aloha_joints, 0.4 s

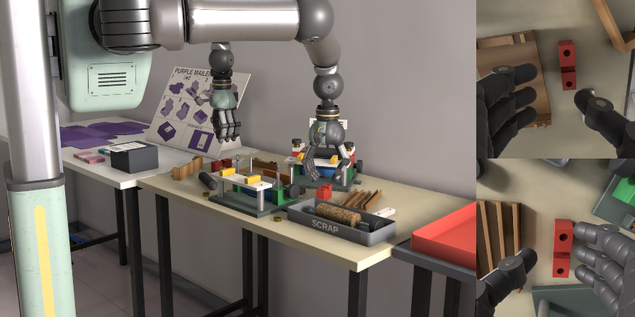R joints 92 14 -111 73 -71 8 13, 595 -87 75, -1 0 -100, -73 68 0, 34, tips 0 -26 145, 23 25 146, 0 25 147, -23 25 147. L joints 110 54 -125 115 -68 3 66, 464 302 120, 0 0 -100, -13 99 0, 34, tips 0 27 145, 23 -25 147, 0 -25 146, -23 -24 146. Torso joints 739. Base. Camera -175 -1300 485, 38 89 -25, 92 -40 -1
[1.926, 0.939, -2.189, 2.009, -1.186, 0.049, 1.143, 0.27, 0.000, 0.027, 0.145, 0.023, -0.025, 0.147, 0.000, -0.025, 0.146, -0.023, -0.024, 0.146, 1.607, 0.243, -1.940, 1.278, -1.234, 0.139, 0.227, 0.27, 0.000, -0.026, 0.145, 0.023, 0.025, 0.146, 0.000, 0.025, 0.147, -0.023, 0.025, 0.147, 0.739, 0.000, 0.000, 0.000]

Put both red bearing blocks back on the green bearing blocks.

[1.755, 0.973, -2.157, 1.912, -1.125, -0.041, 1.217, 0.27, 0.000, 0.027, 0.145, 0.023, -0.025, 0.146, 0.000, -0.025, 0.147, -0.023, -0.025, 0.146, 1.567, 0.175, -1.931, 1.180, -1.232, 0.129, 0.324, 0.27, 0.000, -0.027, 0.145, 0.023, 0.025, 0.147, 0.000, 0.026, 0.147, -0.023, 0.025, 0.147, 0.740, 0.000, 0.000, 0.000]
